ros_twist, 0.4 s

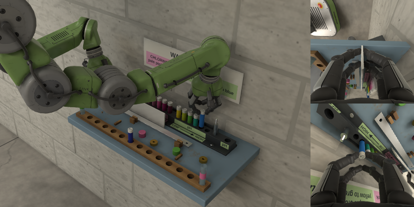R 642 -296 100, 25 25 -94, -71 70 1, 10, tips 19 -13 146, 18 13 147, -18 6 143, -18 -6 144. L 576 86 25, 0 -37 -93, 100 0 0, 0, tips 18 6 146, 18 -8 146, -18 -7 146, -18 6 146. Base. Camera -230 -861 770, 63 56 -54, 66 -75 1

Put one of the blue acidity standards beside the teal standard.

right_twist: {linear: {x: 0.002, y: 0.001, z: -0.014}, angular: {x: 0.00, y: 0.00, z: 0.00}}
right_gripper: {position: 0.000}
right_thumb: {thumb_x: 0.000, thumb_y: 0.000, thumb_z: 0.000}
right_index: {index_x: 0.000, index_y: 0.000, index_z: 0.000}
right_middle: {middle_x: 0.000, middle_y: 0.000, middle_z: 0.000}
right_ring: {ring_x: 0.000, ring_y: 0.000, ring_z: 0.000}
left_twist: {linear: {x: 0.000, y: 0.000, z: 0.000}, angular: {x: 0.00, y: 0.00, z: 0.00}}
left_gripper: {position: 0.000}
left_thumb: {thumb_x: 0.000, thumb_y: 0.000, thumb_z: 0.000}
left_index: {index_x: 0.000, index_y: 0.000, index_z: 0.000}
left_middle: {middle_x: 0.000, middle_y: 0.000, middle_z: 0.000}
left_ring: {ring_x: 0.000, ring_y: 0.000, ring_z: 0.000}
cmd_vel: {linear: {x: 0.000, y: 0.000}, angular: {z: 0.000}}
